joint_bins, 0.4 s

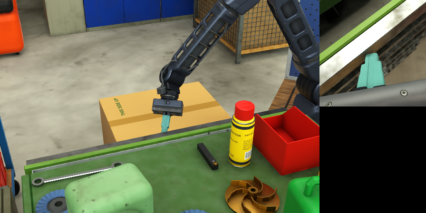R joints 46 26 -11 117 -101 -52 -131, 655 -549 47, 74 20 -65, 26 -97 0, 0. Camera 1775 13 911, -76 -39 -52, -45 89 -2

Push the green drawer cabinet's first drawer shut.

120 127 133 130 135 137 130 0
